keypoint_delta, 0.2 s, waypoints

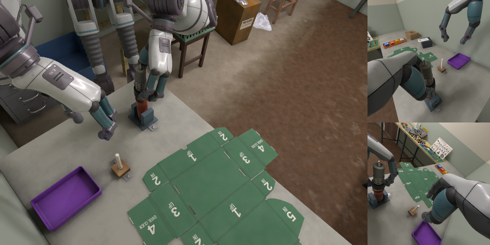R -156 459 294, 5 100 -1, 94 -5 -35, 50, tips 21 23 153, 30 93 155, 6 93 154. L -63 533 466, -38 90 -20, -41 3 91, 34, tips 22 -28 153, 29 -83 154, 5 -81 154. Base. Camera 1491, 9 83 55, 99 -11 0

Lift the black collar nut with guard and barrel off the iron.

R500500500495500502504500499t500500500i500500500m500500500 L498491503512502482499501510t502479495i500512497m501506498 B500500500
